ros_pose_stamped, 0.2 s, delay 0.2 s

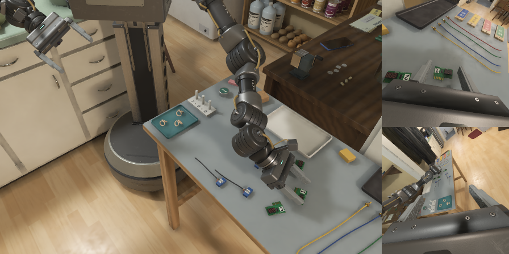R 470 -23 1101, 43 83 -37, 73 -56 -39, 110. L 690 641 832, 33 76 -55, 92 -40 0, 64. Camera 1165 385 1572, -68 -8 -73, -10 99 -1
right_pose: {position: {x: 0.4698, y: -0.0232, z: 1.1006}, orientation: {x: -0.782, y: -0.267, z: -0.407, w: 0.388}}
right_gripper: {position: 0.1100}
left_pose: {position: {x: 0.6896, y: 0.6410, z: 0.8324}, orientation: {x: -0.737, y: -0.483, z: -0.396, w: 0.258}}
left_gripper: {position: 0.0636}

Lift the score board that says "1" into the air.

right_pose: {position: {x: 0.4696, y: -0.0234, z: 1.1007}, orientation: {x: -0.782, y: -0.267, z: -0.407, w: 0.388}}
left_pose: {position: {x: 0.6901, y: 0.6404, z: 0.8144}, orientation: {x: -0.737, y: -0.483, z: -0.396, w: 0.258}}
